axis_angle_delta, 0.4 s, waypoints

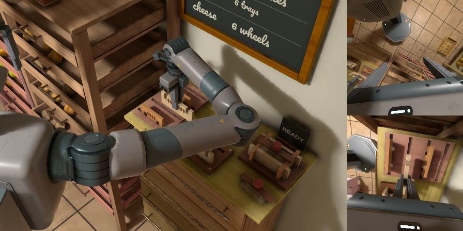R 552 -391 86, 0 -1 -100, 80 -61 0, 11. L 342 118 407, 0 0 -100, 0 100 0, 128. Base. Camera -456 -509 1128, 67 9 -74, 13 -99 0

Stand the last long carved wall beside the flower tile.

right position: -8.2 -9.9 1.3; rotation: -0.59 0.81 -0.03 1.4; gripper: 0.0
left position: 0.0 0.0 0.0; rotation: -0.15 -0.99 0.01 0.1
base: 0.0 0.0 0.0
